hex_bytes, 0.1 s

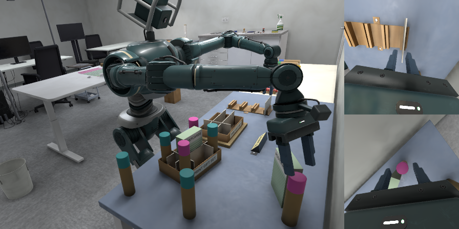R 273 341 416, 15 94 -30, -91 0 -42, 59. L 476 405 1101, -1 100 -1, 72 0 -69, 24. Base. Camera 527, -3 41 91, 100 8 0

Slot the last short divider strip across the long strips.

80080080080080080075883080980A7FF80278BC87800800800
